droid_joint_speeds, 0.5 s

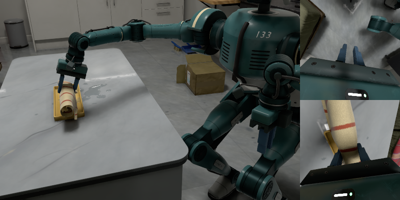R joints 74 71 -70 79 73 -76 -57, 536 -525 101, 33 -14 -93, 85 -38 36, 43. L joints 76 60 -66 126 92 -104 -23, 358 234 139, -1 0 -100, -100 -3 1, 21. Torso joints 72. Base. Camera 990 516 589, -59 -68 -44, -75 66 -2

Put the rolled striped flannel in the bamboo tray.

[0.04, -0.27, 0.11, -1.04, 0.06, 0.36, -0.80, 0.70, 0.00, 0.00, 0.00, 0.00, 0.00, 0.00, 0.00, 0.81, 0.000, 0.000, 0.000, 0.000]
